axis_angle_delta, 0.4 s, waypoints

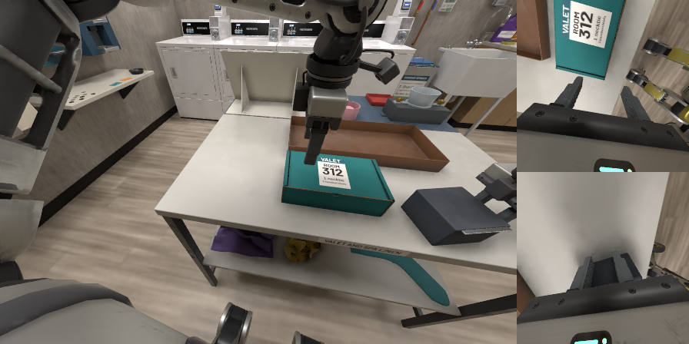R 498 -401 36, 0 0 -100, -96 -30 0, 36. L 424 18 196, 7 1 -100, -99 -14 -7, 70. Base. Camera 118 24 396, 69 23 -69, 32 -95 0

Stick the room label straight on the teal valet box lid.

right position: -1.7 3.2 -0.1; rotation: 0.01 0.00 -1.00 14.6; gripper: 3.4
left position: 0.0 0.1 -0.1; rotation: -0.47 0.43 0.77 0.3
base: 0.0 0.0 0.1
